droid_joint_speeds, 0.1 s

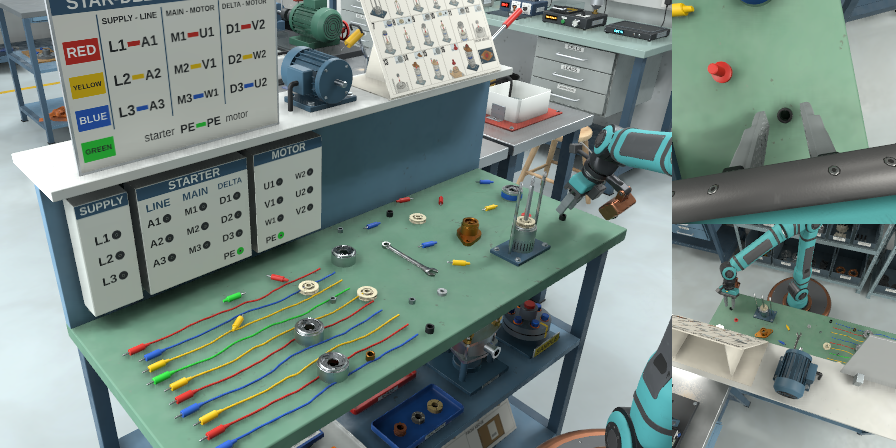R joints 39 -9 118 20 54 128, 535 -300 40, 42 2 -91, 6 -100 0, 35. Base. Camera -304 1097 811, 70 -53 -48, -60 -80 2

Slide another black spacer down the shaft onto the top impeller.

[-0.01, 0.01, 0.08, 0.02, -0.09, -0.03, 0.68, 0.000, 0.000, 0.00]
